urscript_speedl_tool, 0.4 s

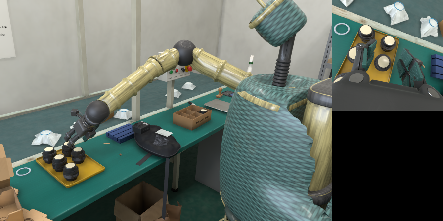R -359 582 1065, -53 73 43, 63 0 77, 62. Base. Camera 1462, 2 38 93, 100 -4 0

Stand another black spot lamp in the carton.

speedl(in_tool([-0.046, -0.003, 0.051, 0.00, 0.00, 0.00]), a=5)
rq_move(113)
set_base([0.000, 0.000, 0.000])
